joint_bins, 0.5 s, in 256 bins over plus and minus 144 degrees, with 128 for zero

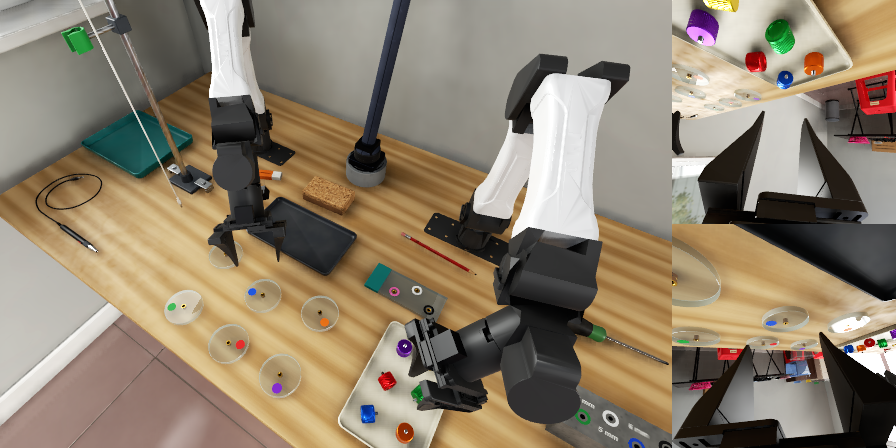R joints 41 8 116 16 90 -1, 373 -28 60, 48 41 -78, -66 75 -1, 75. L joints -17 6 108 41 51 -60, 437 331 102, 49 -52 -71, 77 63 7, 42. Camera 618 311 634, -53 -35 -77, -54 84 -1

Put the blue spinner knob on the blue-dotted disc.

128 128 128 128 128 128 255 128 133 123 131 129 124 145
